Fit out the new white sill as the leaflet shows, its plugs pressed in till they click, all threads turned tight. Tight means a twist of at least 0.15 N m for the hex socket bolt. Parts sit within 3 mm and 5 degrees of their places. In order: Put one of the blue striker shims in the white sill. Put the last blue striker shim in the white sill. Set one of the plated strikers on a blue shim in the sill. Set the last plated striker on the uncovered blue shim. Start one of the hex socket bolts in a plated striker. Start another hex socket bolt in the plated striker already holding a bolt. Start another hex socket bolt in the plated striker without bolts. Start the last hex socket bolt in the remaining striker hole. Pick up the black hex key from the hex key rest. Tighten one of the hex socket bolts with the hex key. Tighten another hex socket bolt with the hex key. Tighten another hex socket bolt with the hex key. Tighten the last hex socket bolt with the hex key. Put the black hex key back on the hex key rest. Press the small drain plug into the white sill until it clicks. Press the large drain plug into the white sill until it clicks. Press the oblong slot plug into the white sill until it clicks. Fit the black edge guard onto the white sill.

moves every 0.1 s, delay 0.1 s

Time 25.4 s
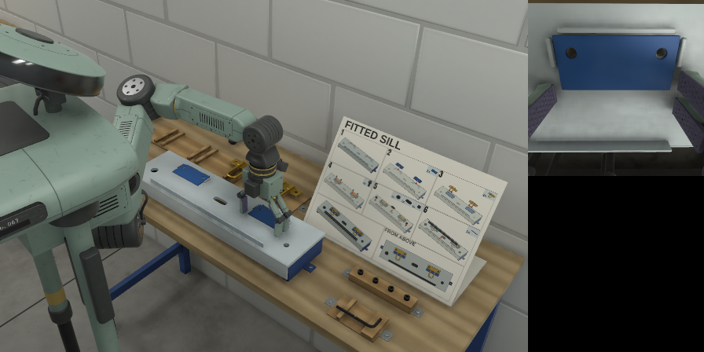C536 R499727517500600499576499435109e423670566

hold
R500488501
R499476503501500499460
R497468511504499498460
R493469521507499496460
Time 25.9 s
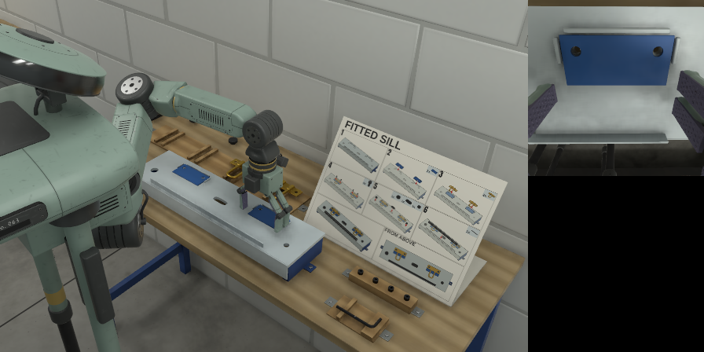C536 R499722517500600499576499435108e422668566

R489478533511500494460
R485491541514500492463
R483498549516499491500e456506496
R482499553517499490500e453511494
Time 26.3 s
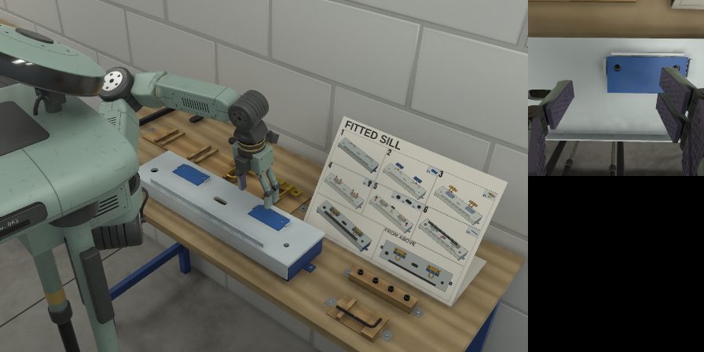C536 R495713530509599513576502435077e410664564

R482500554518499490500e451513492
R481500555519500490500e450516489
R482499553518500490500
R482501553517499490500
